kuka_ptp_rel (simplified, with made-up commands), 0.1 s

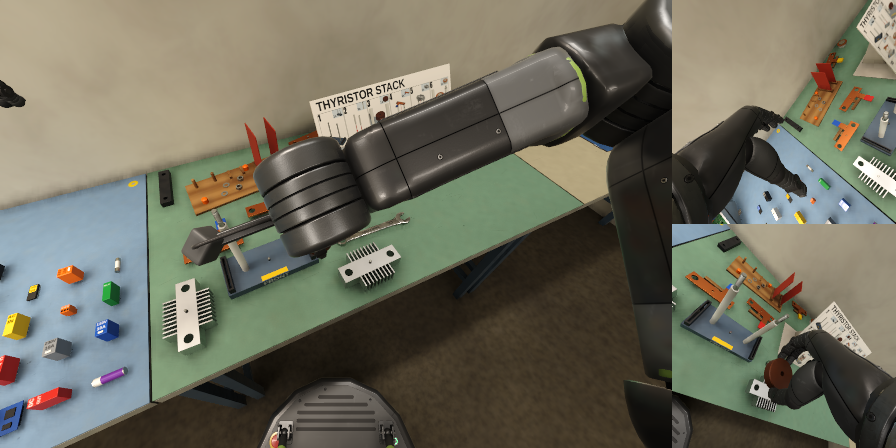R joints 114 11 -93 125 -110 91 -87, 347 36 222, 6 -17 -98, 94 33 1, 44, tips 15 14 125, 23 73 125, 6 73 125, -10 42 56, -22 42 51. L joints 23 109 15 111 105 -80 26, 369 406 400, 0 0 -100, -100 0 0, 96, tips 15 12 123, 21 -106 124, 4 -106 125, -13 -107 122, -28 -104 102. Torso joints 258. Base. Head 0 48. Camera 104 2 561, 62 0 -79, 0 -100 0

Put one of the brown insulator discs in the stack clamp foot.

R: PTP_REL {A1 0.21, A2 -2.33, A3 0.45, A4 -4.83, A5 0.34, A6 -0.95, A7 -3.13}
R: GRIP(29.1)
